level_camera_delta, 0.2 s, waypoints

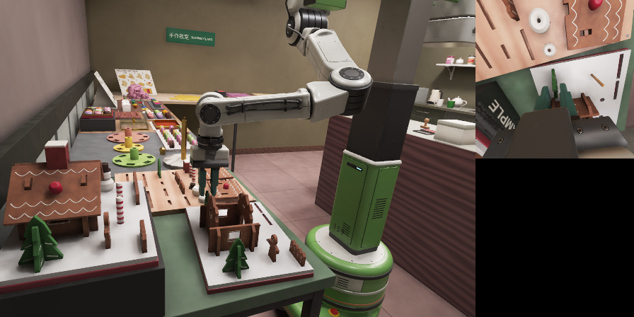R -57 334 731, 0 100 -1, 96 1 29, 21. Base. Camera 404, 2 31 95, 100 -7 0

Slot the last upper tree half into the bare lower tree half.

R484473521500499500500 B500500500
